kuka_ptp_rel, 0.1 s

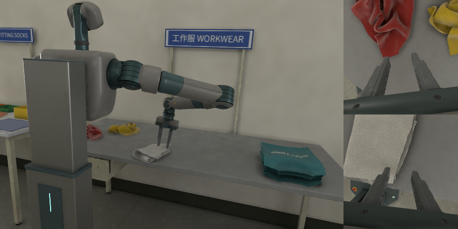R joints 65 67 -92 134 -113 71 69, 398 -291 888, 1 14 -99, 0 -99 -14, 46. L joints 99 45 -116 105 91 -70 -67, 590 269 971, 0 0 -100, 82 -58 0, 46. Torso joints 796. Base. Camera -874 -691 1375, 94 26 -22, 28 -96 5

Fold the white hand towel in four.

R: PTP_REL {A1 -0.44, A2 -0.39, A3 -0.08, A4 0.12, A5 -0.77, A6 -0.03, A7 1.22}
